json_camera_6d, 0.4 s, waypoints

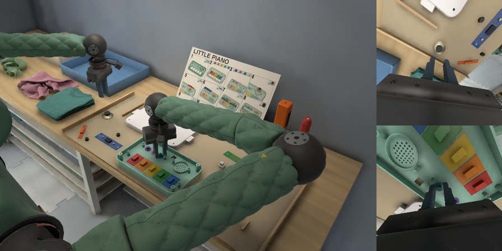R -102 103 1154, -1 81 59, -93 21 -30, 20. L -358 -137 1318, -1 81 59, -35 55 -76, 22. Camera 802, 1 -81 -59
{"right": {"position": [-0.102, 0.103, 1.154], "rotation": [0.363, 0.555, -0.749, -0.932, 0.207, -0.298], "gripper": 0.020}, "left": {"position": [-0.358, -0.137, 1.318], "rotation": [0.939, 0.213, -0.271, -0.345, 0.553, -0.759], "gripper": 0.022}}

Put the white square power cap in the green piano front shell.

{"right": {"position": [-0.092, 0.072, 1.129], "rotation": [0.322, 0.563, -0.761, -0.947, 0.182, -0.265], "gripper": 0.020}, "left": {"position": [-0.358, -0.137, 1.318], "rotation": [0.939, 0.214, -0.271, -0.345, 0.553, -0.759], "gripper": 0.022}}
